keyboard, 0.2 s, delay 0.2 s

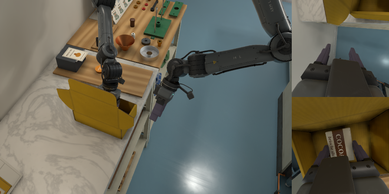R -131 1027 796, -15 93 -34, -92 0 40, 77. L 86 888 678, -35 81 -47, 33 57 75, 62. Base. Camera 1078, 4 75 66, 100 -5 0

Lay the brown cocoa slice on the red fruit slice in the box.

R> f1 x4
